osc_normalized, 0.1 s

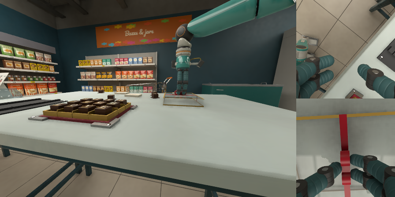R 607 -223 48, 0 1 -100, -94 34 0, 9, tips 0 -13 146, 12 13 147, -12 13 147. L 381 362 133, 0 1 -100, 97 26 0, 32, tips 0 25 145, 12 -24 147, -12 -24 146. Base. Head -8 10. Camera 184 -13 91, 98 -14 -17, -14 -99 0

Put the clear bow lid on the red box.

[0.000, 0.000, 0.000, 0.000, 0.000, 0.000, 1.00, 0.000, 0.018, -0.012, 0.000, -0.019, -0.006, 0.000, -0.019, -0.006, 0.000, 0.000, 0.000, 0.000, 0.000, 0.000, 0.49, 0.000, 0.000, 0.000, 0.000, 0.000, 0.000, 0.000, 0.000, 0.000, 0.000, 0.000, 0.000, 0.000, 0.000]
